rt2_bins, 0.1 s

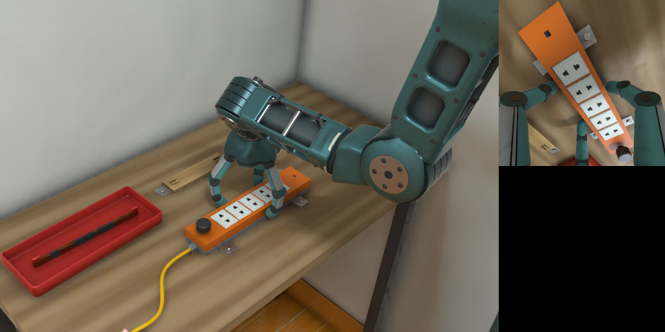R 417 -12 24, -4 0 -100, -53 85 2, 85, tips 0 -51 153, 44 25 153, -44 26 153. Base. Camera -174 577 733, 57 -56 -61, -67 -74 5

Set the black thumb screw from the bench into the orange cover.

0 128 128 129 128 128 128 109 128 128 128 128 128 128 128 128 128 128 128 128
